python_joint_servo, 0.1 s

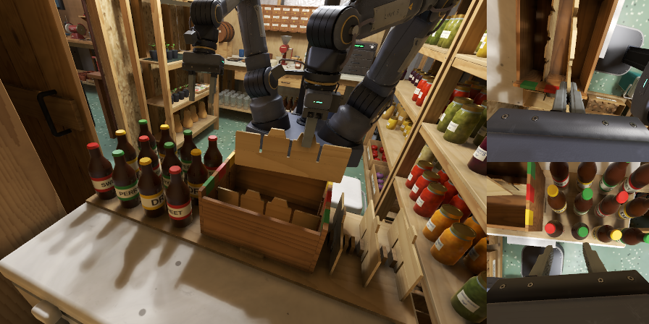R joints 15 -7 10 115 -17 54 -10, 381 -289 289, 29 5 -95, 17 -98 0, 49. L joints -23 35 8 81 -23 76 -46, 480 41 268, 0 0 -100, -99 -12 0, 4. Torso joints 582. Base. Camera 979 64 500, -80 -28 -53, -36 93 5
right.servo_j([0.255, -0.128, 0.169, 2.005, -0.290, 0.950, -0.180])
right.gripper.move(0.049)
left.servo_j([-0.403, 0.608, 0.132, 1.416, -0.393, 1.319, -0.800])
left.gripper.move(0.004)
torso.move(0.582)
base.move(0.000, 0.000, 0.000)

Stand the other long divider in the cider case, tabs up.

left.servo_j([-0.431, 0.654, 0.162, 1.378, -0.406, 1.331, -0.858])
left.gripper.move(0.000)
